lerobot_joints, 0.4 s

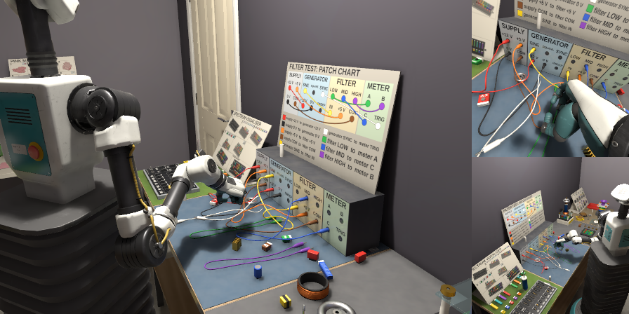R joints -18 16 129 -7 -71 65, 369 -317 99, 31 24 -92, 68 -74 4, 11, tips 18 29 107, 18 66 108, 6 44 74, -10 40 66, -21 39 59. Torso joints 446. Base. Camera -643 -804 637, 86 39 -32, 40 -91 -3
{"j1.pos": -18.1, "j2.pos": 16.4, "j3.pos": 128.8, "j4.pos": -6.9, "j5.pos": -71.3, "j6.pos": 65.2, "grip.pos": 11, "thumb_x.pos": 17.6, "thumb_y.pos": 28.6, "thumb_z.pos": 106.8, "index_x.pos": 17.5, "index_y.pos": 65.6, "index_z.pos": 108.1, "middle_x.pos": 5.8, "middle_y.pos": 43.5, "middle_z.pos": 73.8, "ring_x.pos": -10.0, "ring_y.pos": 39.8, "ring_z.pos": 66.0, "little_x.pos": -21.3, "little_y.pos": 39.4, "little_z.pos": 59.0, "t1.pos": 445.7, "forward.pos": 0.0, "left.pos": 0.0, "turn_left.pos": 0.0}

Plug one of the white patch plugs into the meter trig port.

{"j1.pos": -19.4, "j2.pos": 19.1, "j3.pos": 128.9, "j4.pos": -5.6, "j5.pos": -70.2, "j6.pos": 67.6, "grip.pos": 11, "thumb_x.pos": 17.7, "thumb_y.pos": 28.7, "thumb_z.pos": 106.8, "index_x.pos": 17.5, "index_y.pos": 65.4, "index_z.pos": 108.0, "middle_x.pos": 5.7, "middle_y.pos": 43.8, "middle_z.pos": 74.0, "ring_x.pos": -10.1, "ring_y.pos": 39.8, "ring_z.pos": 65.9, "little_x.pos": -21.1, "little_y.pos": 39.3, "little_z.pos": 59.1, "t1.pos": 445.7, "forward.pos": 46.7, "left.pos": 60.3, "turn_left.pos": -4.5}
